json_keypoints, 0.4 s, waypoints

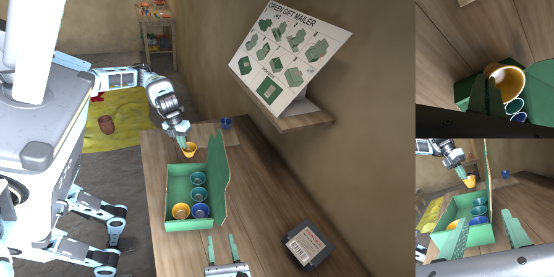R 545 -232 938, 0 99 -14, 100 0 0, 50. L 448 181 912, 25 -17 -95, 79 -54 30, 3. Base. Camera 445 -442 1553, 12 71 -69, 99 -11 6
{"right": {"points": [545.4, -350.7, 953.8, 510.5, -231.8, 937.4, 580.2, -231.7, 937.7]}, "left": {"points": [418.2, 201.8, 1026.5, 457.5, 175.0, 915.7, 439.4, 187.3, 908.7]}, "base": [0.0, 0.0, 0.000]}

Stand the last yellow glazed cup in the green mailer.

{"right": {"points": [545.8, -350.9, 953.5, 510.9, -232.0, 937.1, 580.6, -232.0, 937.4]}, "left": {"points": [385.6, 50.7, 1008.4, 419.2, 17.7, 897.6, 405.3, 30.9, 891.3]}}
